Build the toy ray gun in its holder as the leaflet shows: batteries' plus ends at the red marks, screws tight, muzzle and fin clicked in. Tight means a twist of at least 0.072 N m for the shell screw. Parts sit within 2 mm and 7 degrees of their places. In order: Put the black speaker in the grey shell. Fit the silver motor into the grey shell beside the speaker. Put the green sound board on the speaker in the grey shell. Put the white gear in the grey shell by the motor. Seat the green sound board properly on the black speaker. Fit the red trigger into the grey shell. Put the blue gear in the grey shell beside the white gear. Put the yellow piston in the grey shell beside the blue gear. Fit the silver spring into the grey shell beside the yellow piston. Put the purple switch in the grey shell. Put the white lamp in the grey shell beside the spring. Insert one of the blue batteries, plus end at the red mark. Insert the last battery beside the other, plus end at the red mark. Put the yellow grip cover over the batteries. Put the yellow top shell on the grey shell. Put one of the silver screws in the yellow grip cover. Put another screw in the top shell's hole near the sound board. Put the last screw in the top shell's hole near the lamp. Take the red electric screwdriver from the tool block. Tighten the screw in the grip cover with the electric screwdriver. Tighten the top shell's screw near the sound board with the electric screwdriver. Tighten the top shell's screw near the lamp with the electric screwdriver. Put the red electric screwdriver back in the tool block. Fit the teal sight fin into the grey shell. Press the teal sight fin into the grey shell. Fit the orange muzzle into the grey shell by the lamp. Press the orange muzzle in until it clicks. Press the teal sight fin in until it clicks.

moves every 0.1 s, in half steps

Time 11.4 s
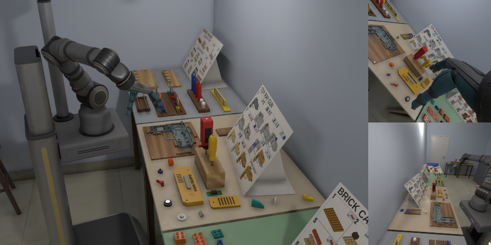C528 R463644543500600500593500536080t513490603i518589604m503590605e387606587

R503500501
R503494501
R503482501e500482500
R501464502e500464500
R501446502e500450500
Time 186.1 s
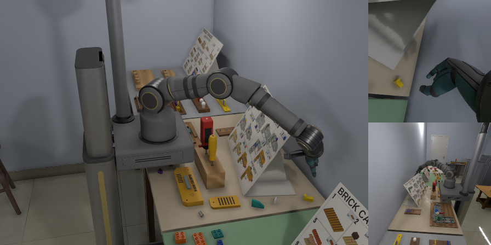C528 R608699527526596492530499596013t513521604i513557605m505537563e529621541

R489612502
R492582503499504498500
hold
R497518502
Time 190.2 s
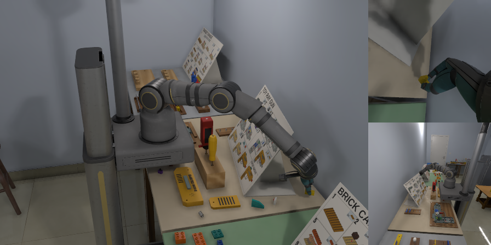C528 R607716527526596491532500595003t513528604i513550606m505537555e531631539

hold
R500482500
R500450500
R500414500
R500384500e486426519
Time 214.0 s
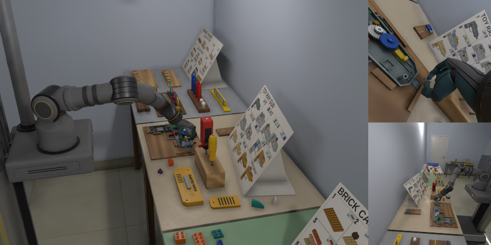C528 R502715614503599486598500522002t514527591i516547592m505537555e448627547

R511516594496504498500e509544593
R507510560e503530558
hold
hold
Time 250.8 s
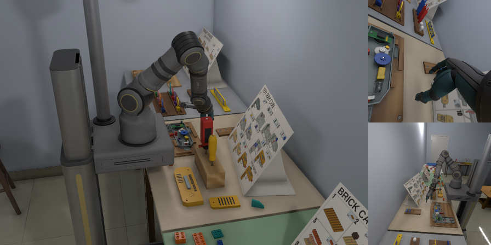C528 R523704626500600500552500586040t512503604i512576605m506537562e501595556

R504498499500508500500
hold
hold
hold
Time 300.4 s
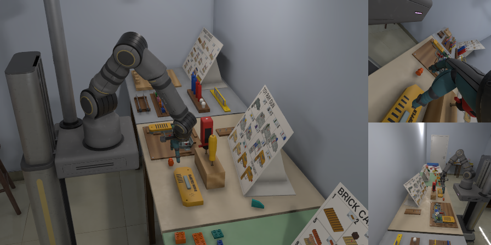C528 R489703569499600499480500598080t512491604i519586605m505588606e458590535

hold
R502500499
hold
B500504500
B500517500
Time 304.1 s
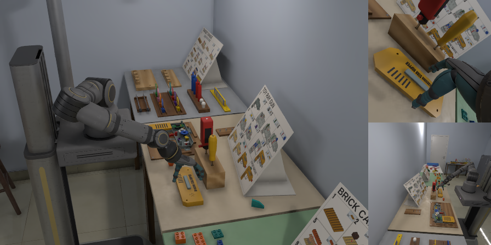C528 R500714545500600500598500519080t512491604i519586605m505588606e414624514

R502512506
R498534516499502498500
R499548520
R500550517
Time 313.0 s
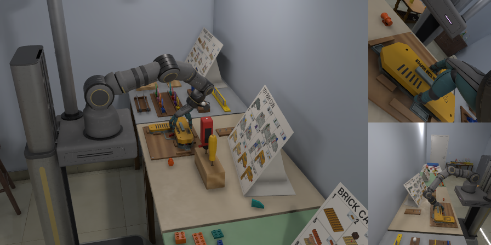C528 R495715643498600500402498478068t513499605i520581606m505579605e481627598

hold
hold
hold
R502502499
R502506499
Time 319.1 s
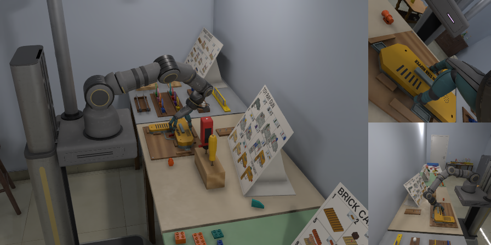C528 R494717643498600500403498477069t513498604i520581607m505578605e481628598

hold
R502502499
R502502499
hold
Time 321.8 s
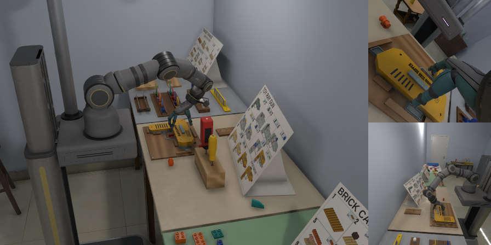C528 R494710644498600501403498477079t513492604i520583606m505585606e480624598

Ri500503499
R502498499
hold
hold
R518492502500520500500t500507501i500498500m500495500
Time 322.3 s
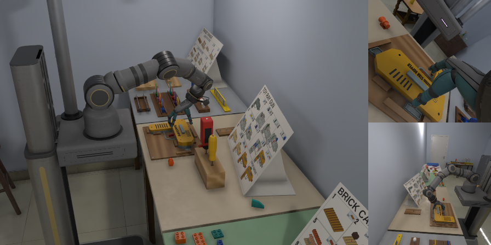C528 R494710644498600500403498477080t513492604i519584606m505586606e480624598

R535484505500542500500t500512501i501492500m500490500
R551480507500558500500t500512500i501492499m500489500
R556478508500566500500t500509500m500489500
R559482509500568500500t500508500i500494499m500488500
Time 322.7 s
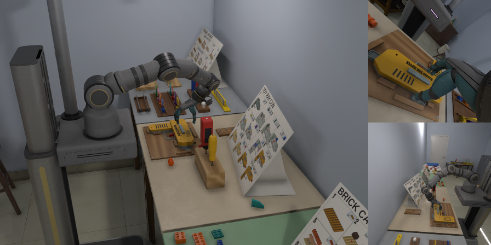C528 R501707645498600501400498505057t513505605i520575606m505575606e481625595

R562484509500570500500t500511500i500490500m500488500
R562490509500570500500i500488500m500488500
R564492510500570500500t500509500i500489500m500487500
R564498510500570500500t500509500i500488500m500494500
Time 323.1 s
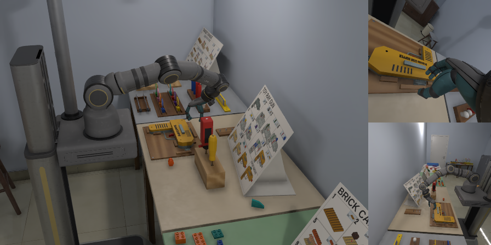C528 R511705647499600501410498544034t513515605i520563606m505560606e483627592

R563502508500570500500t500509500i500494500m500495500
R563508508500570500500t500505500i500494500
R565510507502570499500t500502499i500498499m500498499
R565512507501570497500t500506498i499495499m500496498
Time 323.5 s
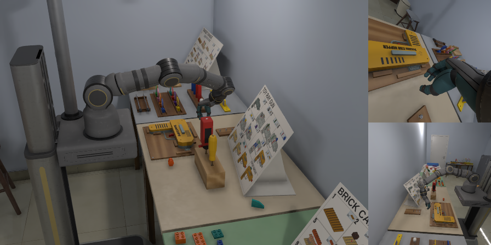C528 R522706649499600501435498576020t513522605i520555606m505555606e484628589

R565512507499570498500t500502500i500499500m500499500
R563512508500570500500
R563512508500570500500
R565512507500570500500t500499500
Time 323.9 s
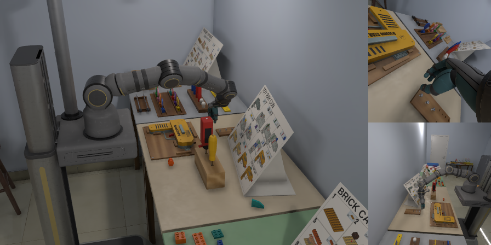C528 R532708650499600501466499594017t513525605i520554605m505554605e484629587

R566512509499570498500
R566512509499570498500
R564512510501570497500
R563512508501570497500
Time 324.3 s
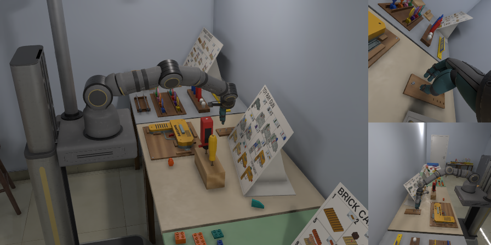C528 R544710651499600500511500599018t513524605i520554605m505554606e484630589

R563512508499570498500
R559510509499566498500
R553508507499560498500
R538504506501540497500
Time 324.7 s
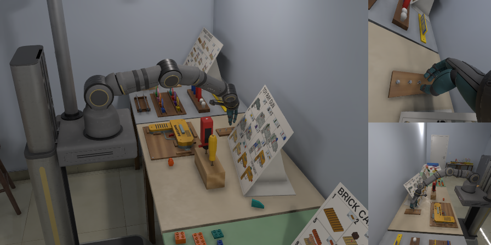C528 R553712652499600500544500590018t513524605i520554605m505554606e483631594

hold
hold
R500500500500502500500
hold
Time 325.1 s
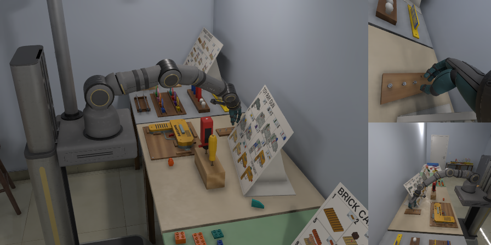C528 R556713653500600500556500583018t513524605i520554605m505554606e483632596

hold
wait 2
R492520503
R486540507
R486552507
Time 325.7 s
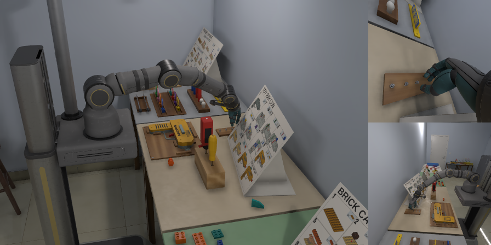C528 R555716654500600500556500583018t513524605i520554605m505554606e483633596

R491546504
R496530501
hold
hold
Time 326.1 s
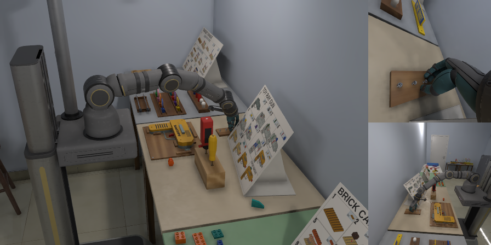C528 R554722654500600500556500583018t513524605i520554605m505554606e483637597

Rt500503500i500497500m500497500
Rt500505500i500494500m500494500
Rt500505500
Rt500505500i500495500m500495500
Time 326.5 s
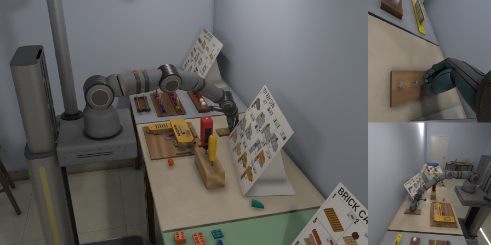C528 R554722654500600500556500583011t513527605i520551606m505551606e483637597

Rt500502499i500498499m500498499
Rt500504499i499497499m500497499
R499496498t500501500i500499500m500499500
R499484498t500503499i499498499m500498499
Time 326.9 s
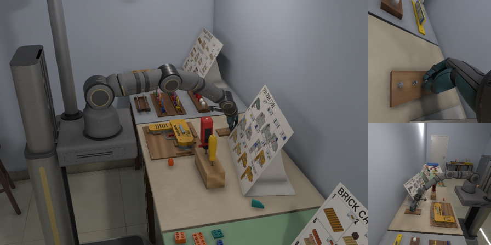C528 R554722654500600500556500583004t513530604i520547605m505547605e483637597

R501468497
R502458499t500503499i500498499
R500458500m500499500
R500470500
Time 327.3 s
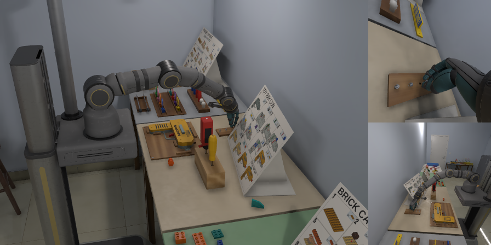C528 R554716654500600500556500583003t513531604i520547605m505546605e483632596

hold
hold
hold
hold
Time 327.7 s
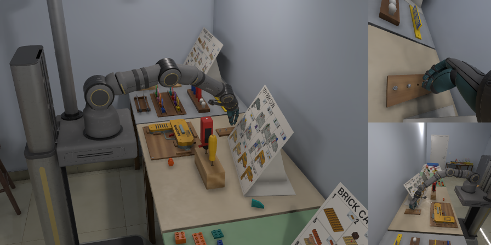C528 R554714654500600500556500583003t513531604i520546605m505547605e482631596

R470492499497500502500
R440484500493500504500
R405476499490500507500
R385470501488500508500
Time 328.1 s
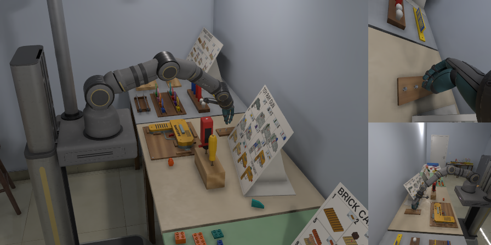C528 R546713655498600497556503583003t513531604i520546605m505547605e480622596

R374468498487500509500
R369468499487500509500
R369468499487500509500
R367470500485500510500
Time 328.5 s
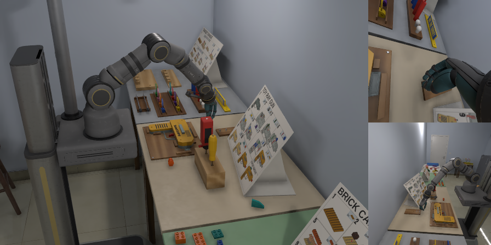C528 R525707655494599490555511583002t513531604i520546605m505547605e471606598

R367478500485500510500
R366490501485500510500
R366502501485500510500
R366512501485500510500
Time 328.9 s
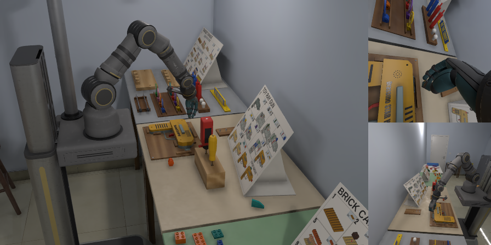C528 R503705655489598482555521581002t513531604i520546605m505547605e459595604

R367520500485500510500
R369524499487500509500
R369524499487500509500
R372524500487500509500
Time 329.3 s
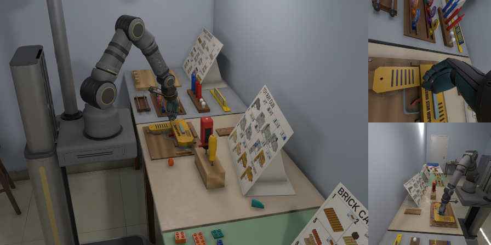C528 R480709655484595475553530579002t513531604i520546605m505547605e447592610

R386522500487500509500
R406518501490500507500
R441510499493500504500
hold
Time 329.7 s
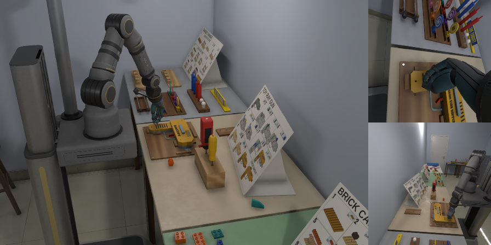C528 R463712655480593469552537577002t513531604i520546605m505547605e438591615

R492500498499500503500
Rt501502500m500498499
hold
hold
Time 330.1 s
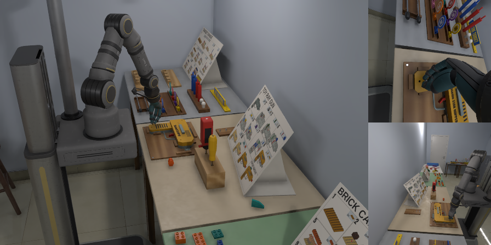C528 R462712655479593469552538577002t513531604i520546605m505546605e438591615

R496504501501498494500
R491508501502496489500
R488510501502496489500
R492510498
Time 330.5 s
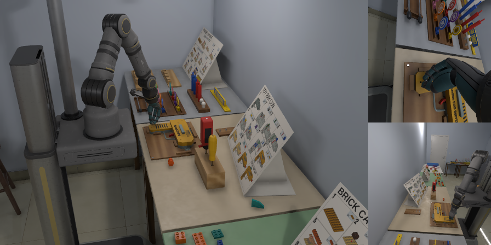C528 R461713656483594469552535578002t513531604i520546605m505546605e435592617

R496508498
R499508498
R502508499
R502508499502500499500
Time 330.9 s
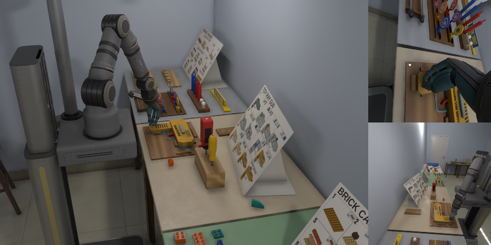C528 R460715656485594469552534578002t513531604i520546605m505546605e435593618

hold
R503502501
hold
R503500501502500499500t500503499
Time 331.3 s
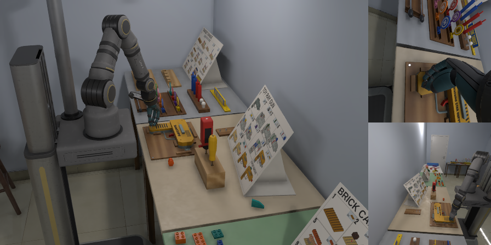C528 R460716656486594470552533579002t513531604i520546605m505546605e435593619

R501500497510500493500
R497500492520500487500
R496500491528500481500e516492484
R495498489531500479500
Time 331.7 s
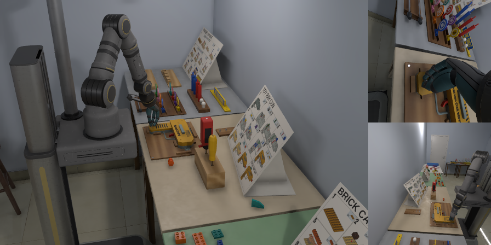C528 R460716656491597478554523581002t513531604i520547605m505546605e436592617

R497498488533500478500
R495498489531500479500
R495502489528500484500
R494502492519500489500
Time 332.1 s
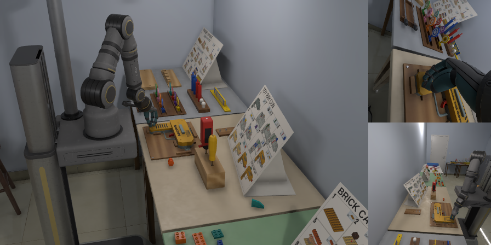C528 R460716655504600496555501583002t513531604i520547605m505546605e439593617

R498502494513500494500
hold
R501502497502500499500
R502500499
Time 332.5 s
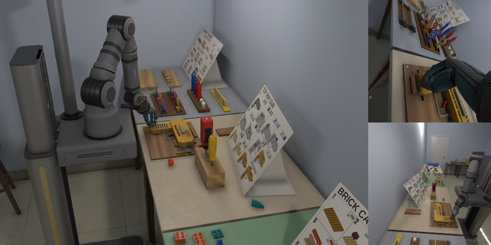C528 R459716654506600501555495583002t513531604i520547605m505546605e440594618

hold
hold
Rt500501500i500499500m500499500
Rt501500500i500499500m500499500
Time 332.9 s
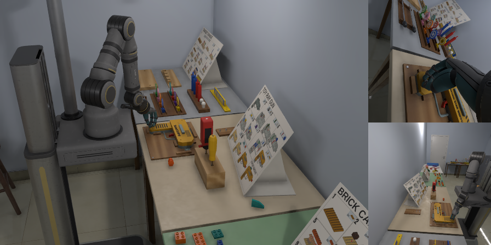C528 R460717654507600501555496583002t513531604i520547605m505546605e440594618

Rt500499500i500501500m500501500
Rt500498500i500502500m500502500
Rt500498500i500503500m500503500
Rt500497500i500503500m500504500
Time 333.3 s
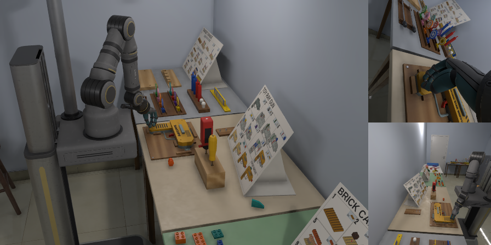C528 R460717654507600501555496583006t514529604i521548605m505548605e440594618

Ri500503500m500504500
Rm500504500
Rt499498500i500502500
hold
R501490497
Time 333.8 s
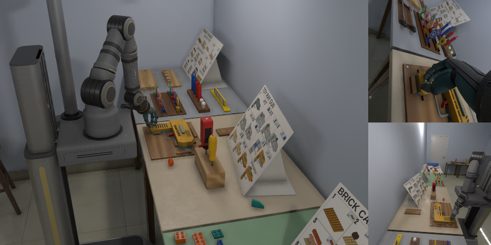C528 R460717654506600501555496583013t513526604i521552605m505552605e440594618

R501474497
R502460496
R506454494
R507462493
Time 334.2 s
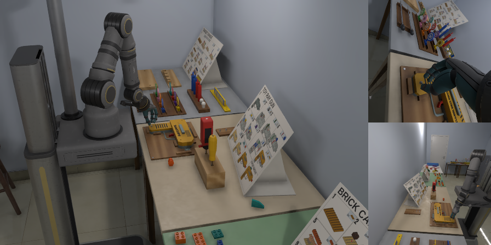C528 R460711654507600501555496583014t513526604i521552605m505553605e437589613

R506476494i499501500
hold
hold
hold
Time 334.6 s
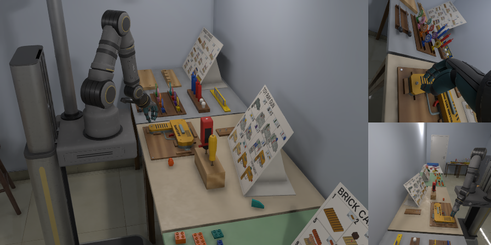C528 R460708654507600501555496583014t513526604i520553605m505553605e436587610

R529496497t500498500i500502500m500502500
R561492497
R594488499499500503500
R614486498
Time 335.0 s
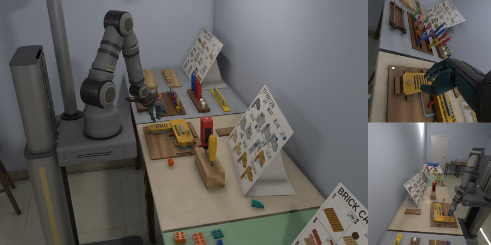C528 R468708654506600501555496583017t513524604i520555605m505554605e440587609

R626484497499500503500
R629486495499500503500
R632486495
R632488495501500502500
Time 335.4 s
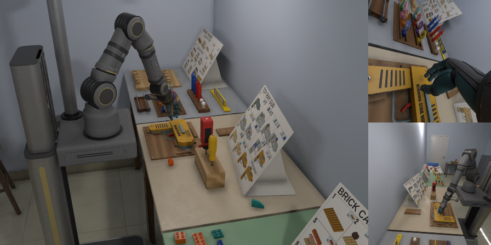C528 R489705653504600500555497583018t513524604i520555605m505554605e451589603

R632494495499500503500
R632500495
R632510495501500502500
R630516496501500502500
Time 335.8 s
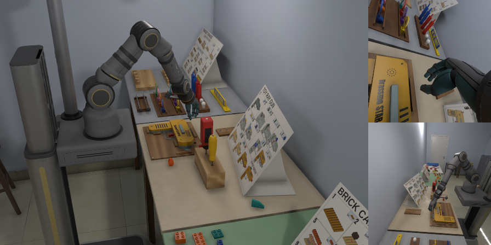C528 R507705653503600499555499584018t512524604i520555605m505554605e466597593

R629520495
R629522495501500502500
R629524495
R628524496501502502500
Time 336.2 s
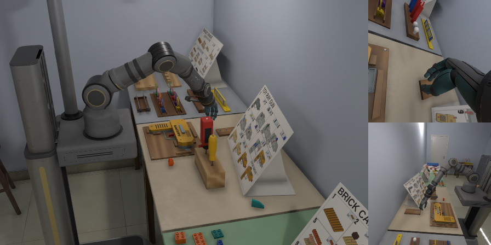C528 R532709653501600499555500584018t513524604i520555605m505555605e480614582

R610522495
R589520496501500502500
R554514497
hold
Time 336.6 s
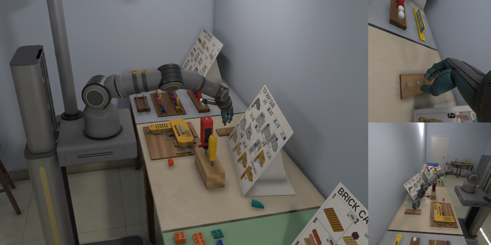C528 R548713652500600499555501583018t513524604i520555605m505555605e485631580

R508502502
hold
hold
hold
R492520503
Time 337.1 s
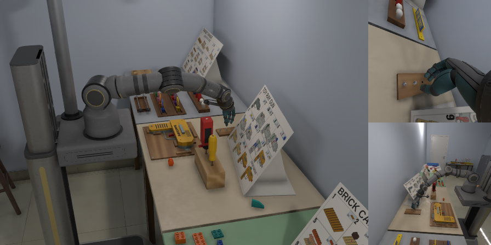C528 R549713652500600500555500584018t513524604i520555605m505555605e485632580

R487540506
R486552507
R491546504500502500500
R496530501
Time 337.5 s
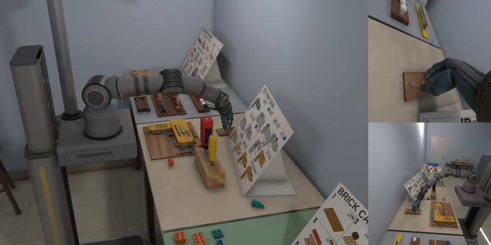C528 R547720653500600500555500583018t513524604i520555605m505555605e486635582

hold
hold
R500500500t500503500i500499500m500498500
Rt500505500i500496500m500496500
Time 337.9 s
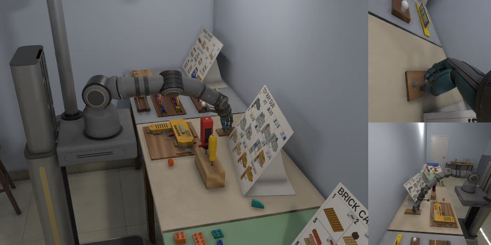C528 R547722653500600500556500583018t513524604i520555605m505554605e486636582

Rt500505500m500496500
Rt500505500i500496500m500495500
Rt500504500i500496500m500495500
Ri500496500
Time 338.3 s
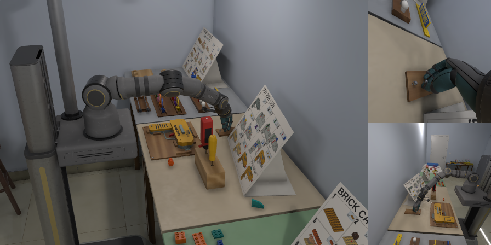C528 R547722653500600500556500583007t513530604i520550605m505549605e486636583

Ri500499500m500499500
Rt500504499i500499500m500499500
R501496497t500505498m500498499
R499478498i500498499
